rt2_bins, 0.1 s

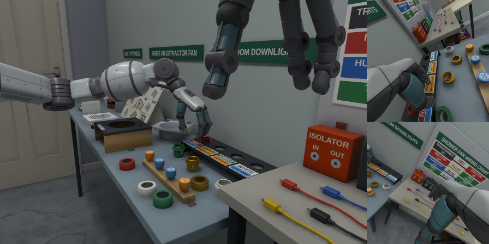R 551 -369 356, 0 0 -100, 100 0 0, 119, tips 21 -14 152, 30 130 154, 6 130 155. L 805 184 107, 3 -1 -100, -48 88 -2, 38, tips 22 -29 153, 30 -87 155, 5 -87 155. Base. Camera 332 -561 379, 49 83 -25, 86 -50 1

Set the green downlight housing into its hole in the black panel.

0 128 128 128 128 128 128 0 128 128 128 128 128 128 128 128 128 124 135 126 128 128 114 173 128 128 128 128 128 128 128 128 128 128 128 128
